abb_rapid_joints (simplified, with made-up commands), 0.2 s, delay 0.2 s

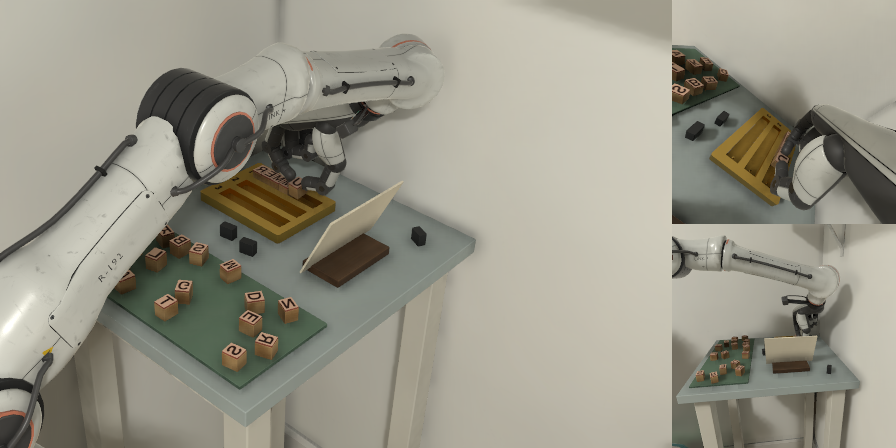R joints 7 55 50 16 96 -132, 769 73 38, 2 12 -99, 9 99 13, 5, tips 25 47 154, 26 83 157, 9 64 89, -14 61 79, -31 60 72. Torso joints 386. Camera -270 -539 769, 74 38 -55, 49 -87 6
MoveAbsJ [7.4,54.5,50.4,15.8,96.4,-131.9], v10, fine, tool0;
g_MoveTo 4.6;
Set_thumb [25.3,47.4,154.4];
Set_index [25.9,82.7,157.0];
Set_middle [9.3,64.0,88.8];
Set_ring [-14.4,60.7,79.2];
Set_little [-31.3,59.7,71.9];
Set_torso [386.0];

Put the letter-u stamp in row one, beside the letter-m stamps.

MoveAbsJ [7.4,54.3,51.3,16.1,95.9,-132.1], v20, fine, tool0;
g_MoveTo 0.0;
Set_thumb [26.4,52.6,152.3];
Set_index [26.7,77.9,154.4];
Set_middle [9.3,64.0,88.7];
Set_ring [-14.6,61.1,78.8];
Set_little [-30.7,59.7,71.9];
